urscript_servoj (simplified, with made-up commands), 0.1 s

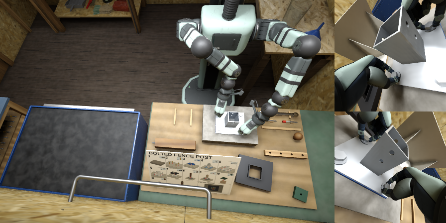R joints 124 -11 54 108 65 9 40, 456 6 93, -1 -1 -100, 97 -25 0, 4, tips 13 28 104, 13 53 104, 6 37 54, -8 34 49. L joints 128 13 10 98 -14 -8 -50, 552 126 94, -1 0 -100, -67 74 0, 5, tips 14 -27 104, 13 -52 105, 6 -37 53, -8 -35 48. Torso joints 707. Base. Camera 889 -161 1136, -37 -12 -92, -10 99 -9
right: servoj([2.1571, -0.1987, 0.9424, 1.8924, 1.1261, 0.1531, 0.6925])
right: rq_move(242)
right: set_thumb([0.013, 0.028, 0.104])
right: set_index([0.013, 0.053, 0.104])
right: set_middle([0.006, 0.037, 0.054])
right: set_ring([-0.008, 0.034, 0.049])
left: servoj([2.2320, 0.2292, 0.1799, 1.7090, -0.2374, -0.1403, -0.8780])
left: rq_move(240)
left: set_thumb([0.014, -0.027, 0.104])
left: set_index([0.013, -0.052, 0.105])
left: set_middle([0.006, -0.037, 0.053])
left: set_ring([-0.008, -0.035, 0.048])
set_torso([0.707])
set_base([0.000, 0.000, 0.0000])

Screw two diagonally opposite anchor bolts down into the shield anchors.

right: servoj([2.1307, -0.2911, 0.9581, 1.7654, 1.2594, -0.0067, 0.9069])
right: rq_move(255)
right: set_thumb([0.013, 0.032, 0.103])
right: set_index([0.013, 0.049, 0.103])
right: set_middle([0.006, 0.037, 0.055])
right: set_ring([-0.008, 0.034, 0.050])
left: servoj([2.1784, 0.2430, 0.1550, 1.5905, -0.3714, -0.3446, -1.0746])
left: rq_move(255)
left: set_thumb([0.014, -0.031, 0.103])
left: set_index([0.013, -0.048, 0.104])
left: set_middle([0.006, -0.036, 0.054])
left: set_ring([-0.008, -0.034, 0.049])
